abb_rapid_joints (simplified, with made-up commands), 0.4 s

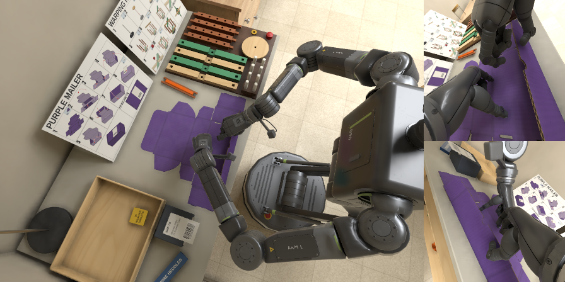R joints 43 35 -68 115 23 -56 38, 432 -16 57, 18 13 -98, 76 61 22, 28, tips 14 18 106, 16 77 107, 6 43 74, -10 41 66, -22 39 59. L joints 59 28 -73 79 78 -51 -28, 508 43 16, 0 0 -100, -35 94 -1, 58, tips 16 4 125, 13 -93 127, 6 -45 63, -10 -43 56, -22 -42 51. Torso joints 323. Base. Camera 400 316 999, 9 -30 -95, -95 -30 0
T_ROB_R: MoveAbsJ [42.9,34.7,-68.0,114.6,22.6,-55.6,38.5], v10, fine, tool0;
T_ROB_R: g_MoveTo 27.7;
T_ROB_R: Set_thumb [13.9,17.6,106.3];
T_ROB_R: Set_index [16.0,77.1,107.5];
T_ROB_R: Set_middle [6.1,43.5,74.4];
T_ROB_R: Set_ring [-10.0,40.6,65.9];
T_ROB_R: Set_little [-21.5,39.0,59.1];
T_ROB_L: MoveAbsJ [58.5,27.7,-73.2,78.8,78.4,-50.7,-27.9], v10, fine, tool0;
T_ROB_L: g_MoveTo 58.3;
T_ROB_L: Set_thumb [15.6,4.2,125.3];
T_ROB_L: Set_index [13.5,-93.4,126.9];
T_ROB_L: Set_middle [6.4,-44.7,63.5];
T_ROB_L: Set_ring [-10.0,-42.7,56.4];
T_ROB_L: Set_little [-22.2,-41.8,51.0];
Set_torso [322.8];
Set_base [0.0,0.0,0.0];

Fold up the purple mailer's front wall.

T_ROB_R: MoveAbsJ [44.6,46.3,-69.3,124.2,31.8,-50.4,33.0], v150, fine, tool0;
T_ROB_R: g_MoveTo 28.3;
T_ROB_R: Set_thumb [15.4,17.0,106.5];
T_ROB_R: Set_index [15.8,76.9,107.2];
T_ROB_R: Set_middle [6.1,43.5,74.5];
T_ROB_R: Set_ring [-10.1,41.0,66.1];
T_ROB_R: Set_little [-21.3,39.0,59.1];
T_ROB_L: MoveAbsJ [59.6,29.0,-74.4,80.7,79.0,-50.8,-26.9], v20, fine, tool0;
T_ROB_L: g_MoveTo 42.3;
T_ROB_L: Set_thumb [15.4,-8.4,126.7];
T_ROB_L: Set_index [15.4,-86.4,128.3];
T_ROB_L: Set_middle [6.4,-44.7,63.0];
T_ROB_L: Set_ring [-10.1,-42.9,56.4];
T_ROB_L: Set_little [-21.8,-41.6,51.5];
Set_base [-0.2,-0.1,0.0];
